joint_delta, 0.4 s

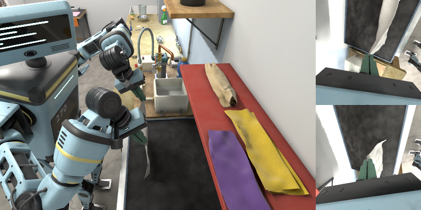R joints 97 43 -46 108 -103 108 -54, 508 -234 254, 42 14 -90, -85 -29 -44, 2. L joints 134 8 -92 93 92 -92 2, 473 -17 257, 44 7 -89, -88 -13 -45, 2. Torso joints 484. Base. Camera 590 -599 746, -6 74 -67, 100 9 0

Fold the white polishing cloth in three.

R511536459535522461522498 L495502495531493507529499 T499 B500500500
